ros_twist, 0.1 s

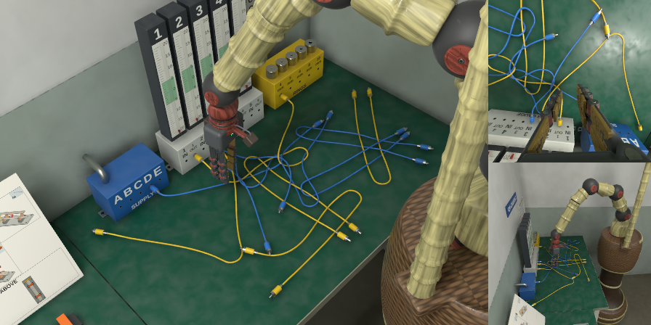R 525 372 119, 6 3 -100, -54 84 0, 32. Base. Camera -404 604 1186, 64 -19 -74, -35 -93 -6

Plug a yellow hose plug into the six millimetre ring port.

twist: {linear: {x: -0.248, y: 0.043, z: 0.006}, angular: {x: 0.00, y: -0.03, z: 0.27}}
gripper: {position: 0.032}
cmd_vel: {linear: {x: 0.000, y: 0.000}, angular: {z: 0.00}}
